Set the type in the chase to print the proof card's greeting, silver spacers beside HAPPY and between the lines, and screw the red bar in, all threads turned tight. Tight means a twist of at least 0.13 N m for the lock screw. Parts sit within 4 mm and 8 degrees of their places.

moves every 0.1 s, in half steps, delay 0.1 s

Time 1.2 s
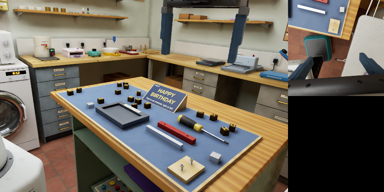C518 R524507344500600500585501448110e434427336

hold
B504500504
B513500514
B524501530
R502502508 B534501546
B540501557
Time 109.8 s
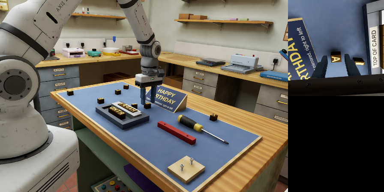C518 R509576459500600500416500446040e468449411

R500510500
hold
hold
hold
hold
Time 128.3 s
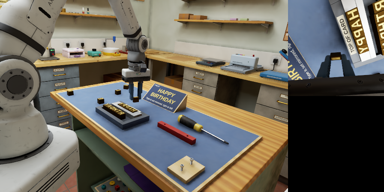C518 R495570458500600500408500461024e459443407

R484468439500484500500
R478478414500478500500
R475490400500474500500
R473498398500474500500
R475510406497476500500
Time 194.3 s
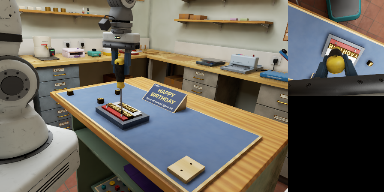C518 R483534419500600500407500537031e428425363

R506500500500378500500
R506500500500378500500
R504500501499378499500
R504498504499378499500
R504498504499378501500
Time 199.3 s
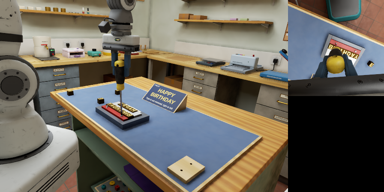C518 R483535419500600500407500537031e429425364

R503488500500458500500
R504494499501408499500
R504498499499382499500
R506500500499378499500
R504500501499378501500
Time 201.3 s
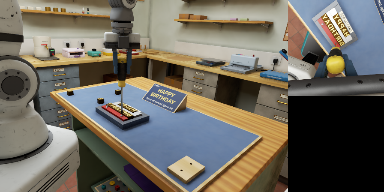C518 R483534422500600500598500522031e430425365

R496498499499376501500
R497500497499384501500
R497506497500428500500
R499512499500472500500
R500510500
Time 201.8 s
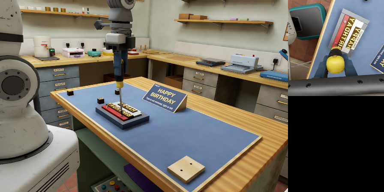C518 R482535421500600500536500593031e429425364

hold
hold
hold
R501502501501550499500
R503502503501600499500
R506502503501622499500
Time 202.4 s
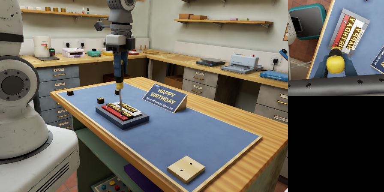C518 R482535421500600500546500589031e430425365

R506502503501622499500
R507502501501624499500
R506502500501624499500
R507502499500624500500
R507502499500624500500
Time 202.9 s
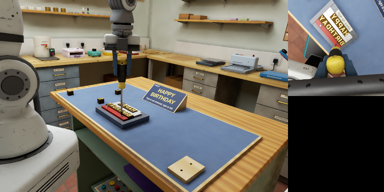C518 R484535421500600500600500500031e430425366

R506502497501626499500
R504502496501626499500
R501502496501624499500
R501502496500622500500
R501502496501622499500
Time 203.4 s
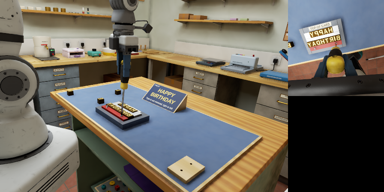C518 R485535420500600500544500410031e431425366

R500502494501624499500
R499502496501624499500
R497502497501622499500
R497502497501622499500
R497502497501622499500
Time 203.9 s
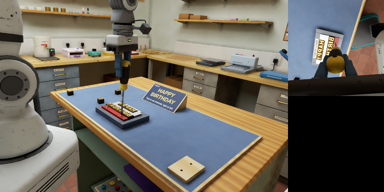C518 R484535419500600500440500420031e430425365

R496502499501624499500
R496502501501624499500
R496502501501622499500
R497502503501614499500
R499494501501574499500
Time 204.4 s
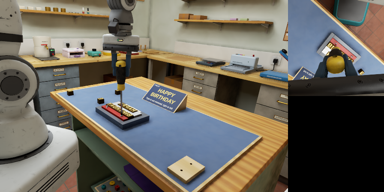C518 R483535419500600500402500518031e429425364

R500488500501522499500
R501488499501456499500
R503494497500406500500
R506500500499382501500
R507500501499378501500
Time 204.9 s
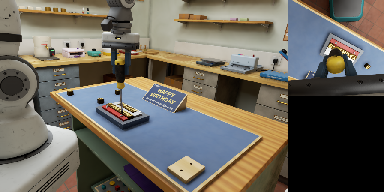C518 R483534419500600500401500517031e428425363

R506500500500378500500
R504498501500378500500
R503498503499378499500
R504500504499378499500
R501500504500378500500
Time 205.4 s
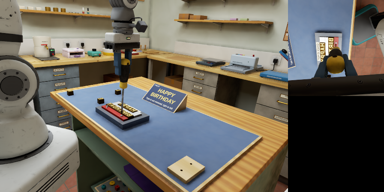C518 R484534419500600500440500420031e429425364

R501500504499378501500
R501498504499378501500
R500498506500378500500
R499500504500378500500
R496500504499378499500
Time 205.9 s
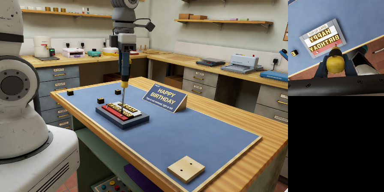C518 R485534421500600500545500411031e430425365

R496500504499378499500
R494500503500378500500
R494498500500378500500
R496498499500378500500
R496500499499378499500
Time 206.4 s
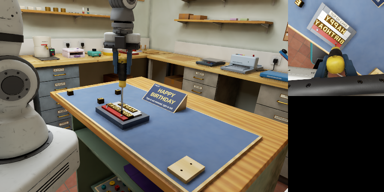C518 R484534421500600500600500500031e430425365

R496500499499378499500
R496498499499378499500
R497500497499386501500
R497506497499426501500
R500512500
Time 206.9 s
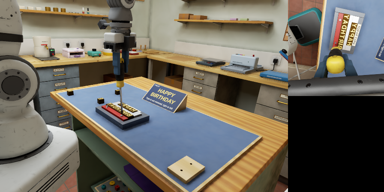C518 R483534421500600500547500588031e429425364

R500510500
R500504500501500499500
hold
hold
R503502503500548500500
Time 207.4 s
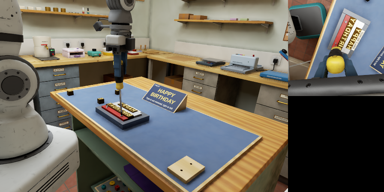C518 R482536421500600500535500594031e430425365

R504502504501596499500
R506502503501618499500
R506502503501620499500
R507502501501622499500
R506502500501622499500
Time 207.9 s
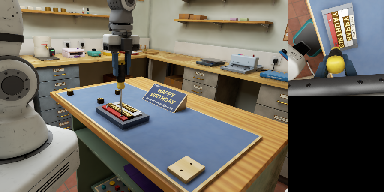C518 R483536421500600500589500545031e430425366

R506502500501622499500
R506502497501622499500
R506502497501622499500
R504502496501620499500
R504502496501620499500
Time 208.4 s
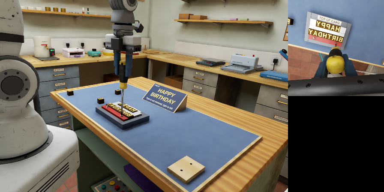C518 R484536421500600500581500442031e431425366

R503502494501620499500
R501502496501622499500
R501502496501614499500
R501502499500574500500
hold
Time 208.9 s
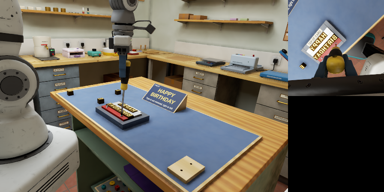C518 R485536420500600500490500401031e430425365

hold
R500502500501504499500
hold
hold
R501500501500490500500
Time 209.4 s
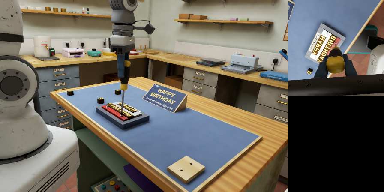C518 R485536420500600500477500403031e430425365

R501498501500480500500
R501492501500482500500
R500486500
R500480500
R499476501500496500500
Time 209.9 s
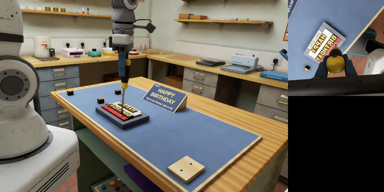C518 R485534420500600500487500401031e430425365

R493472507500476500500
R486470514500454500500
R478476523500428500500
R473484530500410500500
R471492533500402500500
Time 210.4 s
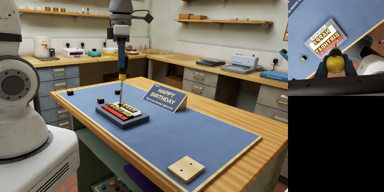C518 R483528422500600500510500401031e427425362

R471496533500400500500
R471500533500398500500
R471502533500398500500
R471504533500400500500
R471506533500400500500
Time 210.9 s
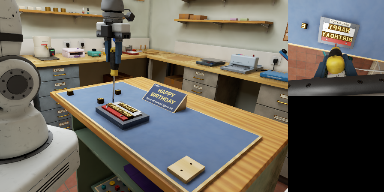C518 R474527431500600500589500455031e428425364

R471508533500398500500
R471510533499400499500
R472512531499406499500
R476516527500418500500
R483518520499444501500
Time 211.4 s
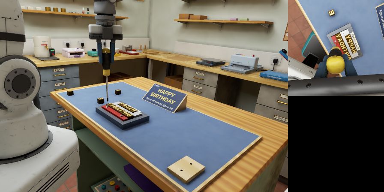C518 R467529440501600500591499541031e429425368

R489518511500468500500
R494510506
hold
hold
R500500500
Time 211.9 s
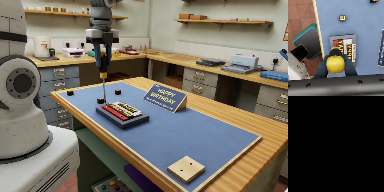C518 R464533443501600500576499565031e430425371

R501500499
R504500493500496500500
R510500487500494500500
R511502486500494500500
R511502486499496501500
R507504490
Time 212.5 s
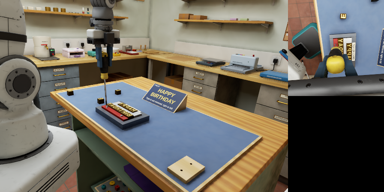C518 R466533441501600500574499568031e430425370

R503508497500498500500
R500510500
R500508500
hold
hold
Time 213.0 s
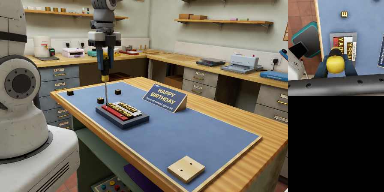C518 R466535440500600500573500569031e431425371

R501502501500546500500
R504502501500592500500
R506502500500614500500
R506502500500616500500
R504502499500616500500
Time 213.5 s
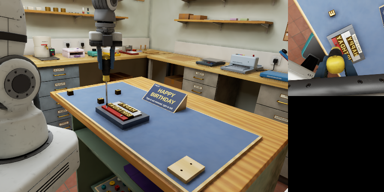C518 R467535440500600500597500524031e431426371

R504502499500614500500
R506502497500614500500
R504502496500616500500
R501502496500616500500
R501502496499616499500
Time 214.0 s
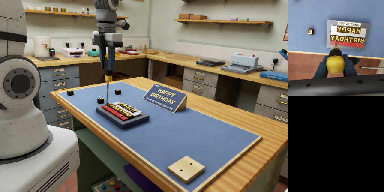C518 R468535440500600500577501437031e431426371

R501502496500616500500
R500502494500616500500
R500502494500616500500
R497502494500614500500
R496502496500614500500
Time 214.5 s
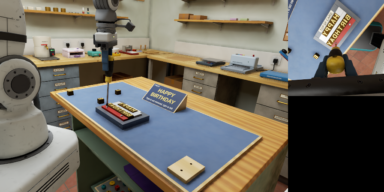C518 R468535438500600500475500403031e431425370

R496502496500614500500
R496502499500616500500
R496502499500616500500
R496502499500614500500
R494502500500606500500
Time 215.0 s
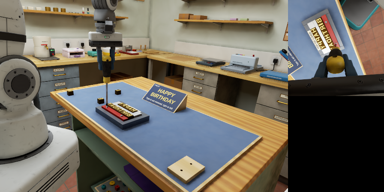C518 R467535438500600500404500473031e430425369

R497494500500568500500
R500488500500518500500
R501488499500456500500
R504494499499406499500
R506498500499384499500
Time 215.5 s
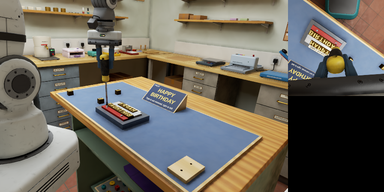C518 R467533437500600500400500509031e430425368

R504500501499380501500
R504500501499378501500
R504500501500378500500
R504498504500378500500
R501498504500378500500
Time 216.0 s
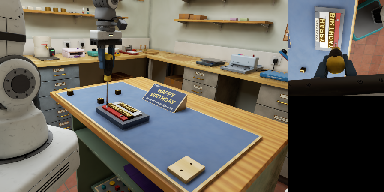C518 R468534438500600500445500417031e430425369

R501500504499378499500
R500500506499378499500
R500498506499378499500
R499498504499378501500
R496500504499378501500
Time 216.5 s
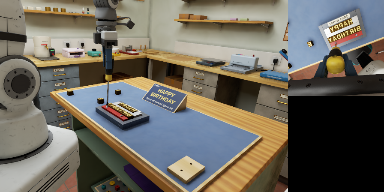C518 R468533439501600500550500413031e431425370

R496500504500378500500
R494500503499376499500
R494500500499376499500
R494500500500378500500
R496498499500378500500
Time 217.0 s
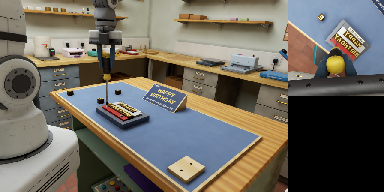C518 R467533440500600500600500506031e431425370

R497498497500378500500
R497500497499378499500
R497500497499378499500
R496500496500386500500
R497506497500428500500
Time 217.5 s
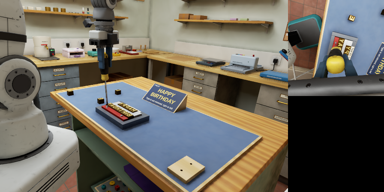C518 R466534440501600500539500592031e430425370

R500512497500472500500
R500510500
hold
R500502500500500500500
hold
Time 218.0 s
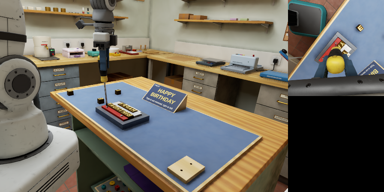C518 R466535439500600500508500600031e430425370

R501502501500508500500
R501502501500550500500
R503502503500596500500
R504502504500618500500
R504502504500624500500
